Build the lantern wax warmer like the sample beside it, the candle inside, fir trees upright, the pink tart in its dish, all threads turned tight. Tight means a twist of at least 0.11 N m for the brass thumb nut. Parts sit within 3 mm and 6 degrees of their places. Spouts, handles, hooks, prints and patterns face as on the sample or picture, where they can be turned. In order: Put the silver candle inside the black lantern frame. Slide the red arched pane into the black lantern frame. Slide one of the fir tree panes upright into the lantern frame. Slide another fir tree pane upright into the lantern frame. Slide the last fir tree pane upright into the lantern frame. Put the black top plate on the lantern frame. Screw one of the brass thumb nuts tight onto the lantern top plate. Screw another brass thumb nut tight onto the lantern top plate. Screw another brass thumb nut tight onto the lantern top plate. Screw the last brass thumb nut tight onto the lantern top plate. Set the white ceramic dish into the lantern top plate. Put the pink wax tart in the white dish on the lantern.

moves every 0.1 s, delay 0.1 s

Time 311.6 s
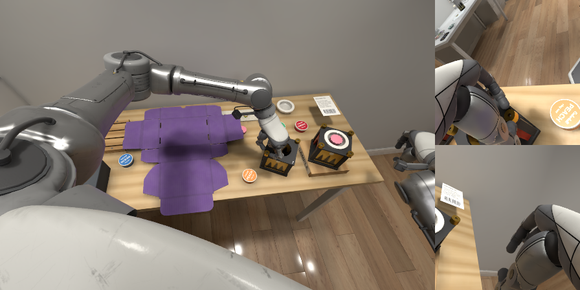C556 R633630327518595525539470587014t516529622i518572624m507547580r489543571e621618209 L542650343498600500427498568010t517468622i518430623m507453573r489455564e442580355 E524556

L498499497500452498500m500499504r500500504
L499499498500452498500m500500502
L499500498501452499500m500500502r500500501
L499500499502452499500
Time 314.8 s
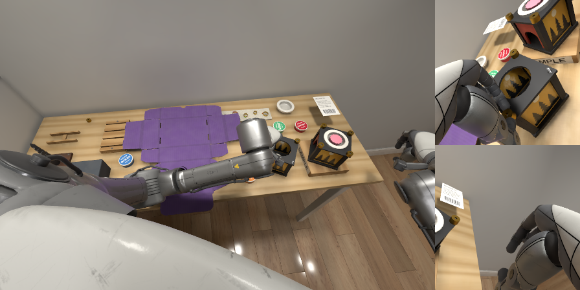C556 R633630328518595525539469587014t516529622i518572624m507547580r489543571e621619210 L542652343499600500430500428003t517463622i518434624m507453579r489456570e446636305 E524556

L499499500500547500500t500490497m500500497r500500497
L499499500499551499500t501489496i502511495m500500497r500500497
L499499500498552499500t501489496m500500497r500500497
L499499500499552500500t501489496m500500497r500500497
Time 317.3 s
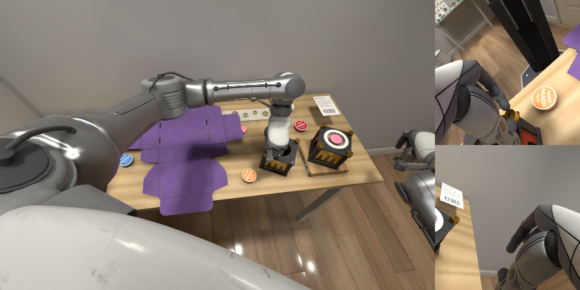C556 R633630327518595525539470587014t516529622i518572624m507547580r489543571e620618209 L542651342500600501498499600007t517465622i518433624m507451568r489454560e464592349 E524556

L497498500499450499500t500503500i500497500m500501504r500501504
L498500500500451499500m500502507r500501506
L498500500500451499500m500502508r500501506
L498499500500451499500m500500507r500501506
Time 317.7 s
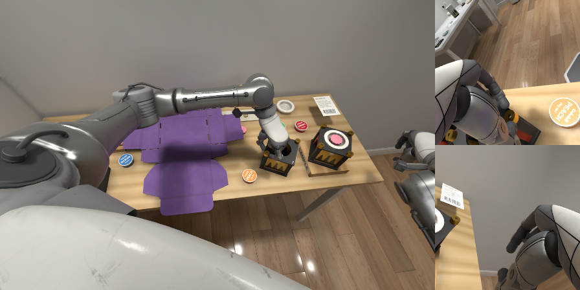C556 R633630327518595525539470587014t516529622i518572624m507547580r489543571e621619209 L542651342499600501431499572011t517469622i518429624m507453573r489455565e445598347 E524556

L498499499501451499500m500500505r500501505e472531474
L499499499501451499500m500499504r500501504
L499500498501451499500
L499500498501450499500e506545456
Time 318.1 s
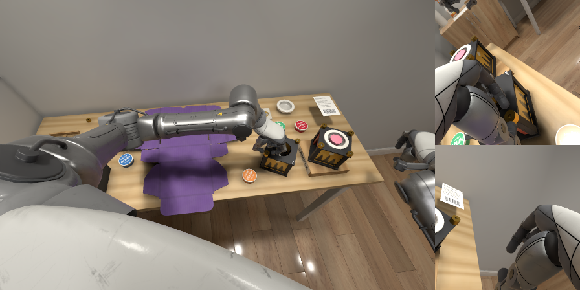C556 R633630327518595525539470587014t516529622i518572624m507547580r489543571e621619209 L542650343499600499400499507011t517469622i518429624m507453579r489456570e433611337 E524556

L499500499501450499500
L499500499502451500500
L499499498502451501500
L499500498501450501500
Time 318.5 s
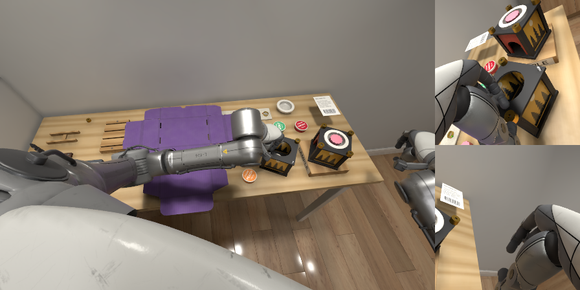C556 R633630327518595525539470587014t516529622i518572624m507547580r489543571e621618209 L542650343500600499422499437012t517469622i518429624m507453580r489456571e438628318 E524556

L499501498501452501500
L499502498502460501500
L499502498502470501500
L498502498501483501500
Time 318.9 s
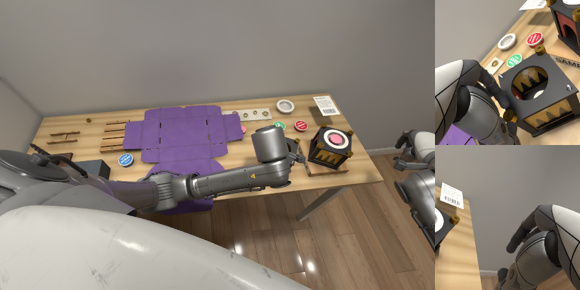C556 R633630328518595525539470587014t516529622i518572624m507547580r489543571e620619210 L542651342501600499476500403012t517469622i518429624m507453580r489456571e455637302 E524556

Le506499501
hold
hold
L499499500
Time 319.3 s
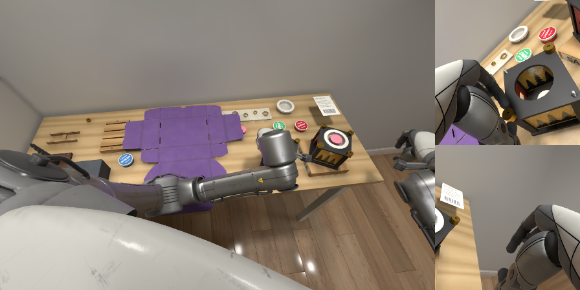C556 R633630328518595525539470587014t516529622i518572624m507547580r489543571e621619210 L542651342500600500486500401012t517469622i518429624m507453580r489456571e459637300 E524556

hold
L499499500
hold
L498499500
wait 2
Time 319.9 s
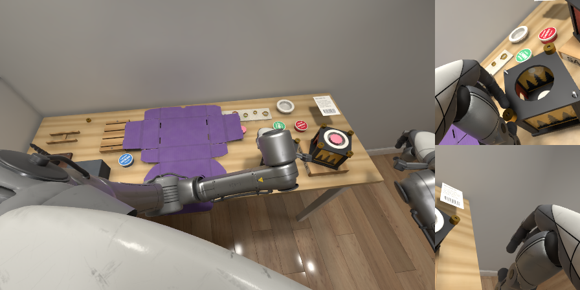C556 R633630328518595525539470587014t516529622i518572624m507547580r489543571e621618210 L542651342500600500485500401012t517469622i518429624m507453580r489456571e459637300 E524556

hold
L499500500t501497501i500504500
L499500501t501496501i500506500
Lt501495500
Lt501494500i500506500
Lt501496498i501504498
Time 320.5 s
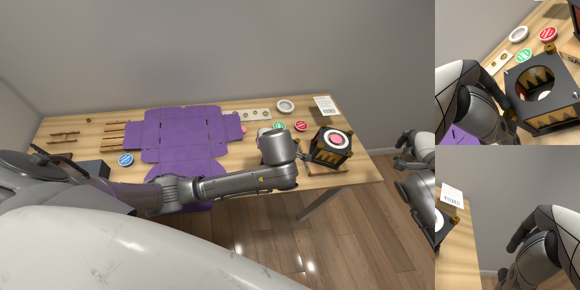C556 R633630328518595525539470587014t516529622i518572624m507547580r489543571e621618210 L542652343500600500485500401006t517466623i518434624m507453580r489456571e459637300 E524556

Lt501487495i502512493m500500497r500500498
L499500499500501500500t502480491i504520488r500500497
Lt502477490i504522487m500500496r500500497
L499498499500503500500t502478491i504521488m500500497r500500497
L500499499500505500500t502478491m500500497r500500497
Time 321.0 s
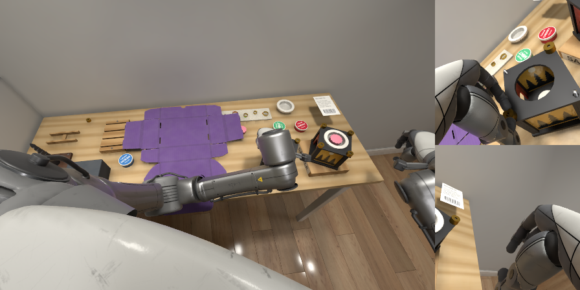C556 R633630328518595525539470587014t516529622i518572624m507547580r489543571e621618210 L541652343500600500485500401003t518463621i521436623m507452577r489456568e459637300 E524556

L500499500500511500500t502479491m500500497r500500497
L499499500500518499500t502478491m500500497r500500497
L499499500500528499500t502478491m500500497r500499497
L499499500500536500500t502478491m500500497r500499497e465488527
